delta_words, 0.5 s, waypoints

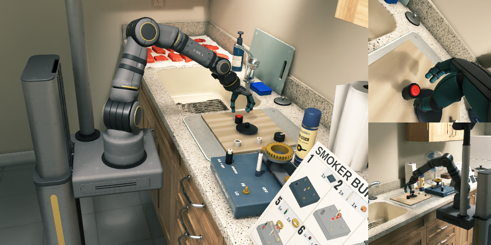R 243 622 1279, 0 100 -1, 97 0 23, 44, tips 13 11 104, 20 68 105, 5 67 105. Base. Camera 1611, 2 47 88, 100 -4 0

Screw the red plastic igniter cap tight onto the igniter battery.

R down 38 away 5 tipaway 0 open 1t500501500i500498500m500499500 B500500500
